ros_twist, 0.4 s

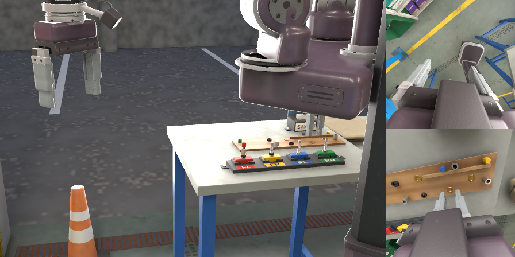R 167 -487 49, 0 0 -100, -71 -71 0, 24. L 323 432 357, 0 0 -100, 0 -100 0, 94. Base. Camera -262 970 562, 50 -80 -33, -85 -53 1

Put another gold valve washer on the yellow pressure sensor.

right_twist: {linear: {x: 0.003, y: 0.001, z: -0.044}, angular: {x: 0.00, y: 0.00, z: 0.02}}
right_gripper: {position: 0.024}
left_twist: {linear: {x: 0.000, y: 0.000, z: 0.000}, angular: {x: 0.00, y: 0.00, z: 0.00}}
left_gripper: {position: 0.094}
cmd_vel: {linear: {x: 0.000, y: 0.000}, angular: {z: 0.000}}
